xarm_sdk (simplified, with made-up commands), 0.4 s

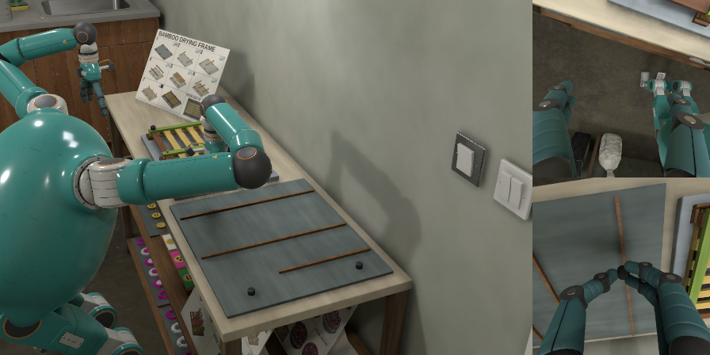R 414 -151 105, 1 3 -100, 30 95 4, 8, tips 0 -12 145, 12 12 146, -12 12 146. L 291 404 190, 0 1 -100, 0 -100 -1, 126, tips 0 75 145, 12 -74 147, -12 -74 147. Base. Camera -344 -1458 958, 51 71 -48, 82 -58 0
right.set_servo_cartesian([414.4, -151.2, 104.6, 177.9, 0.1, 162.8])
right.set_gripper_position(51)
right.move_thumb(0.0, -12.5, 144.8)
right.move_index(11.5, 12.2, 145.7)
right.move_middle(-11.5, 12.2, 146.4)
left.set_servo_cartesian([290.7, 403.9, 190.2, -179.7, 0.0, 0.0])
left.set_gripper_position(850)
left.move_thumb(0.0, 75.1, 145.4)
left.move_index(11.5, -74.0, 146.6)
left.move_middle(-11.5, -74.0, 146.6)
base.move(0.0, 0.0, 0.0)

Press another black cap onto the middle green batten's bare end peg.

right.set_servo_cartesian([425.2, -47.0, 105.4, 177.5, 0.2, 163.8])
right.set_gripper_position(0)
right.move_thumb(0.0, -3.7, 141.0)
right.move_index(11.5, 5.7, 143.1)
right.move_middle(-11.5, 3.8, 143.4)
left.set_servo_cartesian([290.6, 404.0, 190.4, -179.8, 0.0, 0.0])
base.move(0.0, 0.2, 0.0)
